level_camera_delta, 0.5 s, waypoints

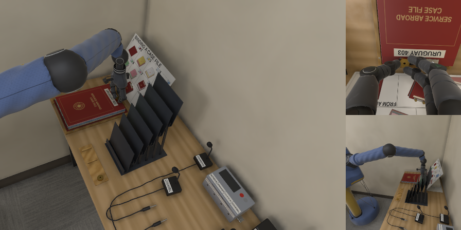R -122 954 953, 0 100 0, -52 0 86, 11, tips 0 -18 177, 15 20 179, -15 10 175. Base. Camera 1014, 13 73 67, 98 -18 0

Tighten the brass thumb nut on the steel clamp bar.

R497499501499615500489t500513495i500490497m500497499 B500500500
